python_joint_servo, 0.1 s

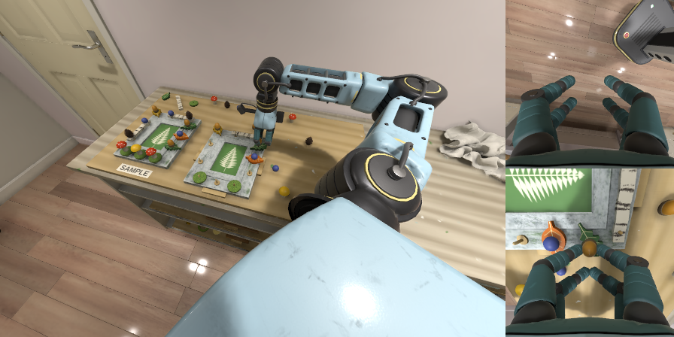R joints 101 93 -100 120 -90 91 -91, 370 -401 923, 0 0 -100, 46 -89 0, 15, tips 19 -16 130, 19 15 130, -19 6 127, -19 -7 128. L joints 123 105 -108 130 93 -106 66, 311 400 970, 0 0 -100, -78 -63 0, 39, tips 19 27 131, 19 -28 131, -19 -28 131, -19 28 131. Torso joints 651. Base. Head -47 53. Camera 102 -54 1343, 41 -44 -80, -73 -68 0
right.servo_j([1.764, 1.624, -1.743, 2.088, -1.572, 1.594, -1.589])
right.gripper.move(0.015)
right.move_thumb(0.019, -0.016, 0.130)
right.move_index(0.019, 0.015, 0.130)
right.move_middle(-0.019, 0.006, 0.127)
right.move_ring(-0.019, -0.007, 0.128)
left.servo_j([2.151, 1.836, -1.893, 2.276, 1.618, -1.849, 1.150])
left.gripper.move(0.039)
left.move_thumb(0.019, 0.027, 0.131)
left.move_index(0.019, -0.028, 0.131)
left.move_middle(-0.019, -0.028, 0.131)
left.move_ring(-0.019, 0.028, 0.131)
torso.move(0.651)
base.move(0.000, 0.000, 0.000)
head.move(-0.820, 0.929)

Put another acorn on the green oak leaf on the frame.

right.servo_j([1.747, 1.625, -1.755, 2.089, -1.585, 1.570, -1.589])
right.gripper.move(0.000)
right.move_thumb(0.019, -0.009, 0.128)
right.move_index(0.019, 0.003, 0.125)
right.move_middle(-0.019, 0.003, 0.126)
right.move_ring(-0.019, -0.004, 0.126)
left.move_thumb(0.019, 0.028, 0.131)
left.move_index(0.019, -0.028, 0.132)
left.move_middle(-0.019, -0.027, 0.131)
